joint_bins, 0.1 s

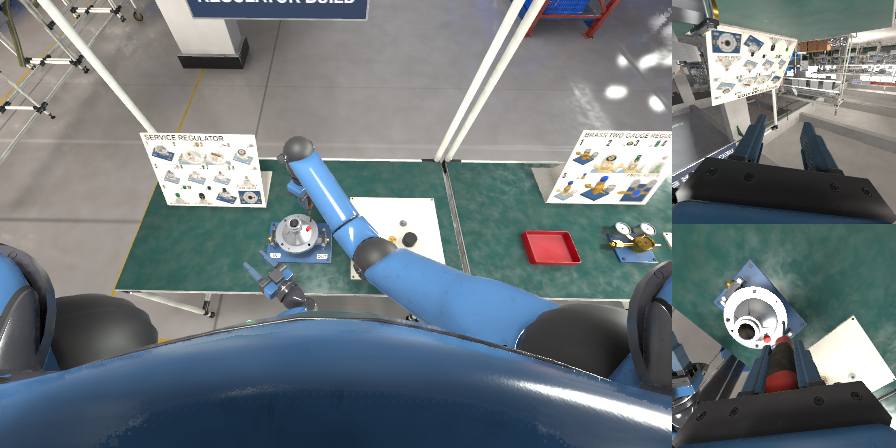R joints -35 34 70 0 -104 157, 532 101 237, 0 0 -100, 85 -52 0, 30. L joints -46 -20 83 -89 -96 105, 347 258 176, 65 76 3, -75 63 22, 49. Torso joints 845. Base. Camera 94 2 942, 45 1 -89, 2 -100 0

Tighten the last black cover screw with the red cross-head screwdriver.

128 128 127 129 129 86 2 128 128 128 128 128 128 132 128 128 128 128
